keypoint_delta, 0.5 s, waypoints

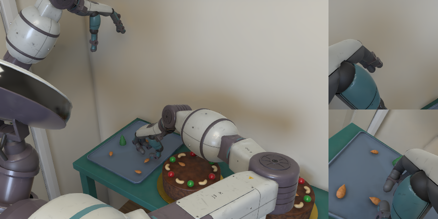R -79 851 1069, -4 100 3, -79 -5 62, 9, tips 24 37 133, 26 80 136, 9 54 93. L -217 437 1245, 13 98 18, -63 22 -74, 119, tips 22 14 152, 30 -130 154, 6 -130 154. Camera 1726, -1 52 86, 100 2 0

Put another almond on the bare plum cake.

R497521496504500497497500503t500500500i500500500m500500500 L500500500
